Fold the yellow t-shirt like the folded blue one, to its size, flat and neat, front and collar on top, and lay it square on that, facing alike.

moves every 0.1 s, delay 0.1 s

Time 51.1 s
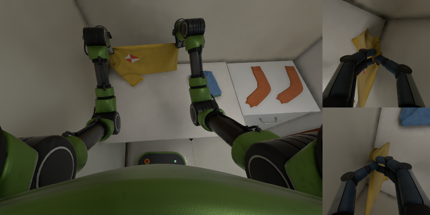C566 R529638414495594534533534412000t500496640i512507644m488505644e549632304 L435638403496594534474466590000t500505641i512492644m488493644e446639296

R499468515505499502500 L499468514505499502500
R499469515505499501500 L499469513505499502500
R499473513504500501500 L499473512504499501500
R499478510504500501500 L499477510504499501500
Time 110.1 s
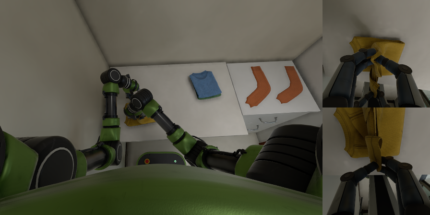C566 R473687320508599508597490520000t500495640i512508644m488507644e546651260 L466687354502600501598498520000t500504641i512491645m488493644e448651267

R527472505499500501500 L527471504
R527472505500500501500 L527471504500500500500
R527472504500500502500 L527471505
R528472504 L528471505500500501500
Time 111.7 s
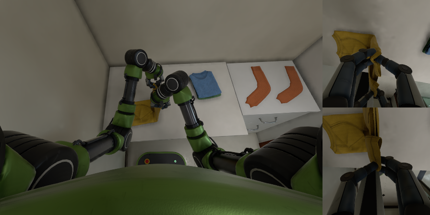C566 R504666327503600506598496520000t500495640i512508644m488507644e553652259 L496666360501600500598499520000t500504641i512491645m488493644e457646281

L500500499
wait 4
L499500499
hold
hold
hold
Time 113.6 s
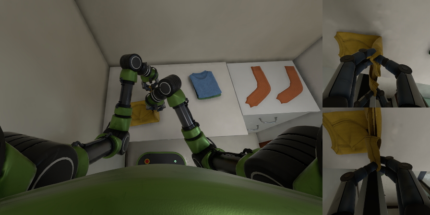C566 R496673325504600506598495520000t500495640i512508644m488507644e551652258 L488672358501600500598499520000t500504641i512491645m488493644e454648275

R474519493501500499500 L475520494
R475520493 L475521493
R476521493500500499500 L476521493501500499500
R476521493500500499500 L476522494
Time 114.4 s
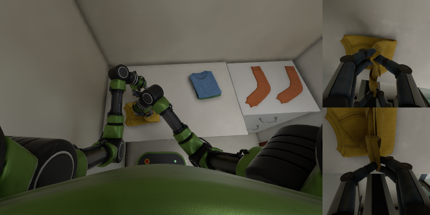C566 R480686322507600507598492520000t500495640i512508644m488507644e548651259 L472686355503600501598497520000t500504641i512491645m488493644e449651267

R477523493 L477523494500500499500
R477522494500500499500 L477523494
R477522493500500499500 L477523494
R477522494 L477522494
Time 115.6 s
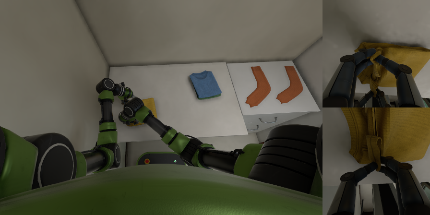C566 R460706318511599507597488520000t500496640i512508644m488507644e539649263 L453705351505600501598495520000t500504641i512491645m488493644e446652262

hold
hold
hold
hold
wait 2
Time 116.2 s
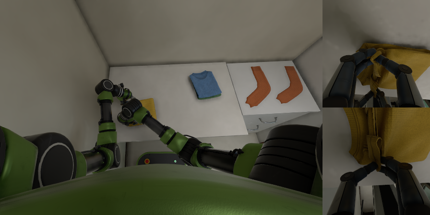C566 R459707317511599507597487520000t500496640i512508644m488507644e538649263 L451707351505600501598495520000t500504641i512491645m488493644e446652262

L502499499
hold
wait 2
R500501500 L499501500
R498503500500500501500 L497502500
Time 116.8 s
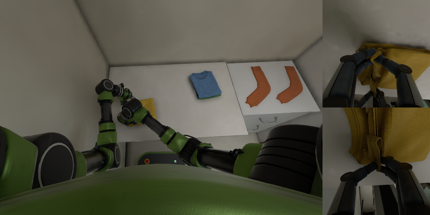C566 R459707317511599507597487520000t500496640i512508644m488507644e538649263 L452707351505600501598495520000t500504641i512491645m488493644e446652262

R497504500 L496504500
R496504500 L495504500
R496504500500500502500 L495505500
R496504500t500520488 L495504500t500480487i500520489m500519490
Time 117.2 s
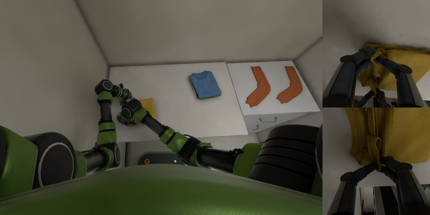C566 R458708318511599507597488520000t500496640i512508644m488507644e537649264 L450708351505600501598495520000t500504641i512491645m488493644e446652262

R497503499500500503500t500519489i500482491m500482491 L497503499500500501500t500481489i500519490m500518491
R497501499499500504500t500517491i500484492m500485493 L497501499499500502500t500484491i500516492m500515492
R498500499499500504500t500511495i500488495m500489496 L498500499499500504500t500489495i500512495m500511495
R498500499498500505500t500509496i500490496m500490496 L498500499499500504500t500491497i500510496m500509497
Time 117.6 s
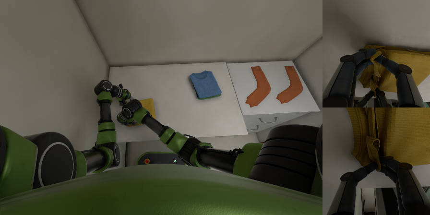C566 R456709318507600507598492520000t500495641i512509645m488507644e538649264 L449709351503600501598497520000t500505641i512491645m488492644e446652263

R498500499498500505500t500505498i500493497m500494497 L498500498499500504500t500496499i500507497m500506498
R498500498498500505500t500495502i500501500m500503500 L498499498499500504500t500505502i500499500m500498500
R498499498499500505500t500489504i500507501m500508502 L498499498499500505500t500511504i500494501m500493501
R498499498499500505500t500487504i500508502m500509502 L498499499499500505500t500512504i500493501m500492501
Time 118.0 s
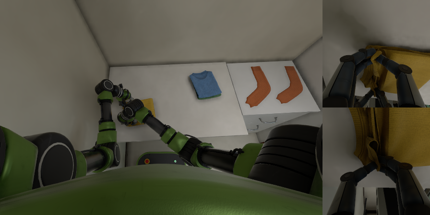C566 R455709317502600505598498520002t500491643i512510645m488510645e538649263 L448710351499600500598501520003t500509643i512489646m488489645e446652263

R499499499499500505500t500488503i500510502m500509502 L498500499500500505500t500513503i500492501m500491501
R498499499498500505500t500494501i500506501m500505501 L498500499500500504500t500506501i500495501m500495501
R497499499t500498500i500503500 L498500498500500503500t500503500i500498500m500498500
R495500498m500501500 L496499498t500502500i500499500m500499500
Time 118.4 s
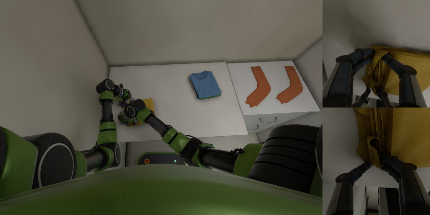C566 R454709317496600503598503520021t500480646i512519647m488518647e539649263 L447710351494600499598506520021t500520646i512482647m488482647e446652263

R493500498 L493499497
R490499497500500501500t500499500m500501500 L490499497499500501500i500499500
R488499496 L488499496
R487498495500500502500i500501500m500501500 L486498496500500502500t500501500i500499500m500499500
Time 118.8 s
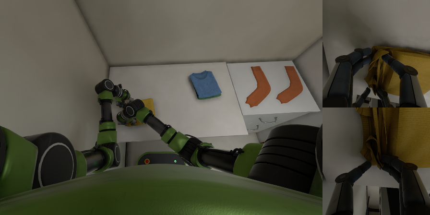C566 R451709317495600503598504520022t500480645i512519647m488519647e538649264 L444710350493600499598507520023t500521646i512481647m488481647e446652263

R488495496 L488494496500500502500
R489490497t500499500m500501500 L490490497i500499500m500499500
R494486498500500502500i500501500 L495486498t500499500m500499500
R499483499t500499500i500501500m500501500 L500483499500500502500t500500499i500499500m500499500
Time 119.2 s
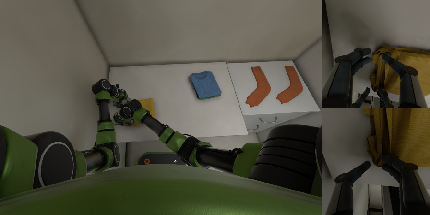C566 R448707316494600503598505520024t500479645i512520647m488520647e536648265 L440707349492600499598508520025t500522646i512480647m488480647e446652262

R503482499500500502500t500499500i500501500 L504482500i500499500m500499500
R506482500t500499500i500501500m500501500 L506482500499500502500t500501500i500498500m500499500
R507483500i500501500 L507482501i500499500m500499500
R508484501501500501500t500499500i500501500m500501500 L508483501i500499500m500499500
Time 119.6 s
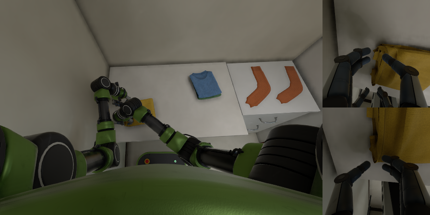C566 R449702316492600503598507520026t500478646i512521647m488521647e538649264 L441702350490599498597510520026t500522645i512479647m488479647e446652263

R509485501500500502500i500501500 L509483501500500501500m500499500
R511485501t500499500i500501500m500502500 L510484501500500502500t500501500i500499500m500499500
R512485501500500502500t500499500i500501500 L512485501m500499500
R513485501t500499500i500501500 L513486501i500499500m500499500
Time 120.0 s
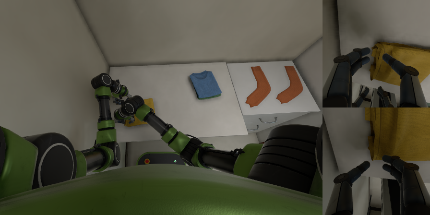C566 R451698317491600503598509520028t500477646i512522647m488522647e539649263 L443697350489599498597512520028t500523646i512478647m488478647e446651263

R513487501 L513487501500500501500
R512489501500500501500 L511488502500500501500
R510492501 L510491501
R508494501 L508493501500500501500
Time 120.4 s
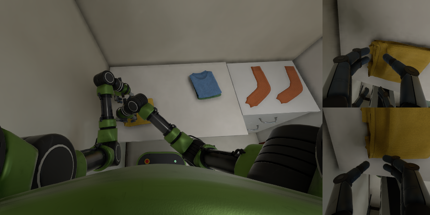C566 R455693317489599503597510520029t500476646i512522647m488523647e542650262 L447693351487599498597513520029t500524646i512478647m488478647e447651264

R505496500
hold
hold
hold
R505499500i500501500 L505499500t500501500i500499500m500499500
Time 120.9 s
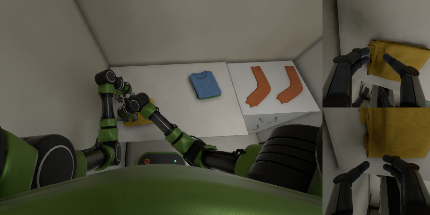C566 R456692317489599503597510520029t500476646i512522647m488523647e543650261 L448692351487599498597514520029t500524646i512478647m488478647e447651265

R509499501 L510499501
R516500502 L518500502500501500500
R523500504t500499500i500501500m500501500 L524500504500502499500t500501500i500499500m500499500
R528500505 L530500505500502499500
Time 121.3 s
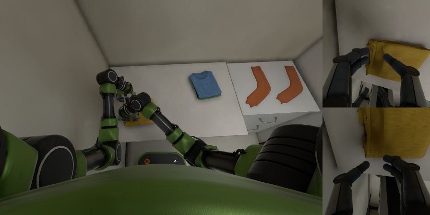C566 R459693318489599503597510520030t500476646i512523647m488523647e545651260 L452692352487599498597514519031t500524646i512477647m488477647e448651265

R531501506t500498500 L533500505500503499500
R533502506500500499500t500499500 L535501505
R534502506t500499500i500501500m500501500 L536502506500502499500t500501500i500499500m500499500
R534502505 L536502506500502499500
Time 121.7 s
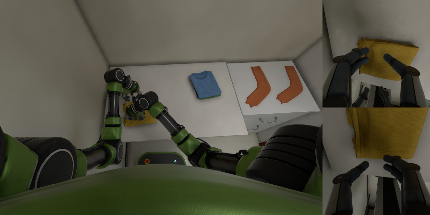C566 R469693320489599503597510520032t500475646i512524647m488524647e549652257 L462693354487599498598513517032t500525646i512476647m488476647e449651267

R534503505t500499500 L536503506501503499500
R533504506 L535504506501503499500
R533506506499500499500i500501500m500501500 L535506505501503499500t500501500i500499500m500499500
R532508505 L534508505500502499500
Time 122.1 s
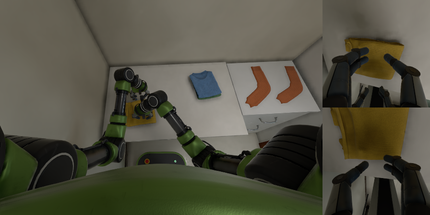C566 R480694322489599503598510520034t500474646i512525647m488524647e553652254 L473694356488599499598512514034t500526646i512475647m488475647e452650270

R532510505t500499500 L534509505500502499500
R530511505500500499500 L532510505500503498500
R527511505 L530510505
R522509503 L524509504
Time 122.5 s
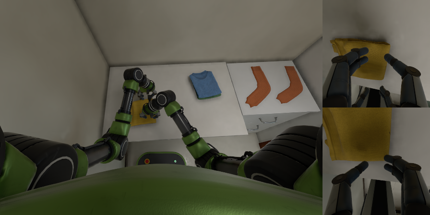C566 R489697324490599502598509520035t500473646i512525647m488525647e556653252 L484697358489599499599511511035t500527646i512475647m488475647e454649273

R517507502 L518507503501501499500
R510504501 L511504501
R505502500
hold
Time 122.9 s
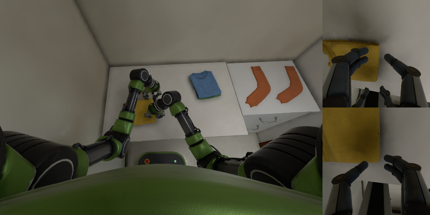C566 R494700325490600502598509520035t500473646i512525647m488525647e557653250 L490700359490599499599510510035t500527646i512475647m488475647e455649274

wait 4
L499500499
hold
hold
hold
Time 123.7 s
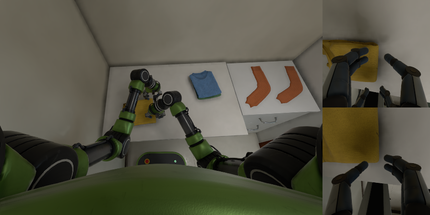C566 R495700325491600502598509520035t500473646i512525647m488525647e557653250 L490700359490600499599510510035t500527646i512475647m488475647e455649274

R500501499 L499501498
R500503498 L499503498500500501500
R500506498 L499506498500501502500
R500509497 L499508497500501503500
R500511497500501501500 L499510497
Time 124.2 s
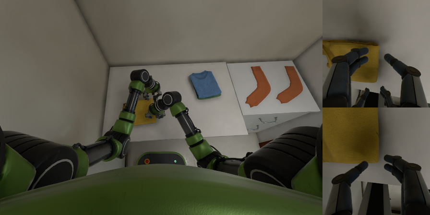C566 R495701324491600502598509520035t500473646i512525647m488525647e557653250 L489701358489599499599511509035t500527646i512475647m488475647e455649274

R500512497 L498511497500500503500
R500512498500501501500 L498511498500500503500
R500512498500501501500 L499512498500500503500
R500512498 L499512498500501503500
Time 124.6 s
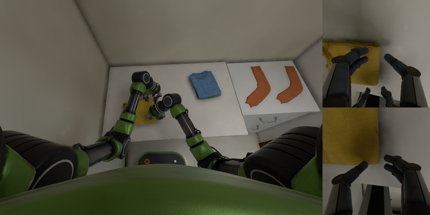C566 R495705324490599502598510519035t500473646i512525647m488525647e557653249 L489705358486599499599514509035t500527646i512475647m488475647e456649274

R500512498500501501500 L500512498500501503500
R500512499500501501500 L500512498500501503500
R500512499500501501500 L500512499499500503500
R500512499500501501500 L500511499499500503500
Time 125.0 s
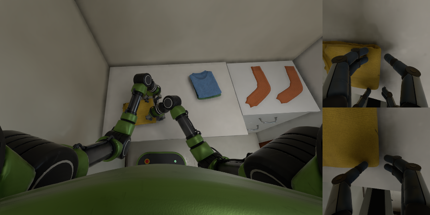C566 R495709324489599502598511518035t500473646i512525647m488525647e557653249 L488709357482598499598518508035t500527646i512475647m488475647e456649274

R500511499500501501500 L500511499500500503500
R501510499 L500509499
R500507499500500501500t500501499i500499499m500498499 L500507499500500502500t500498499i500502499m500502499
R500504499500500501500t500502500i500499500m500499500 L500504499t500498500
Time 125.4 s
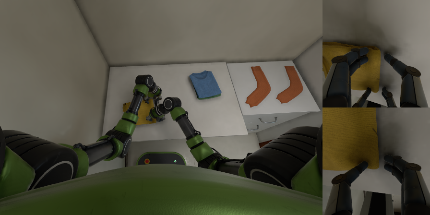C566 R495713324488599502598512517035t500473646i512525647m488525647e558653249 L488712357479598499597521508035t500527646i512475647m488475647e457648275

R499502499500500502500t500504500i500497500m500498500 L499503499500500502500t500497500i500503500m500503500
R498502499t500506499i500495499m500495499 L498502499t500495499i500504499m500504499
R498502499499500502500t500515495i500488496m500487496 Lt500487496i500511497m500511497
R498502499t500523491i500482494m500481494 L497502499500500502500t500479491i500518494m500518494
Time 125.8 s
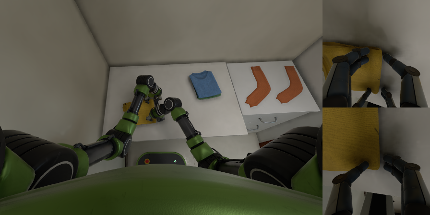C566 R494713324486599502598514517028t500477645i512521646m488521646e557653249 L488713358478597499597522508027t500522644i512478646m488478646e457648275

R498501498t500521491i500484494m500483494 Lt500474488i500522492m500522492
R498500498500500502500t500519491i500484494m500484494 L498500498t500481491m500518494
Rt500511496i500490497m500489497 L499500498500500501500t500488495i500512496m500513496
R498500498500500502500t500508498i500492498m500491498 L499500498t500490496i500511497m500511497
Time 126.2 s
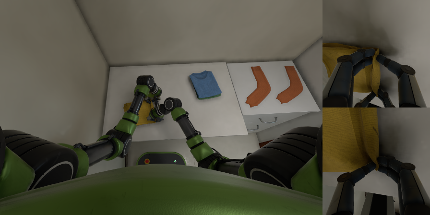C566 R494713323484599501597516517000t500492639i512510642m488509643e558653249 L488713357476597499597524508003t500508640i512489643m488489643e457648275

R498500499500500502500t500510497i500490498m500490497 L498500499499500502500t500487495i500512496m500513496
R498500499 Li500513495m500513495
R498500499499500502500t500511495i500489496m500488495 L498501499t500483491i500516493m500516493
R498501498t500511495 L498501498500501501500t500481490i500517492m500517492
